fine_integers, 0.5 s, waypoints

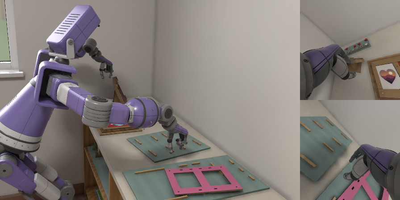R 544 -370 79, 2 -3 -100, 95 33 1, 28, tips 15 17 125, 15 77 126, 7 43 74, -10 40 66. L 397 362 253, 0 0 -100, -94 -34 0, 20, tips 15 -22 124, 15 -72 125, 7 -44 74, -10 -40 66. Base. Camera -13 -1449 661, 35 89 -29, 93 -35 4
54439,-37036,7898,18051,25311,-231,2768,1514,1728,12461,1540,7655,12563,652,4337,7432,-986,4023,6606,39691,36213,25276,-25687,18043,-50,2046,1541,-2223,12417,1529,-7159,12518,663,-4378,7377,-1005,-3993,6587,0,0,0

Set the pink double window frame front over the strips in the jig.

57790,-53926,7239,24169,19555,-29,2750,1507,1744,12461,1537,7634,12562,650,4332,7437,-988,4022,6616,39684,36213,25277,-25688,18040,-46,2025,1530,-2247,12415,1514,-7196,12514,661,-4379,7387,-1004,-3996,6528,-25,9,3
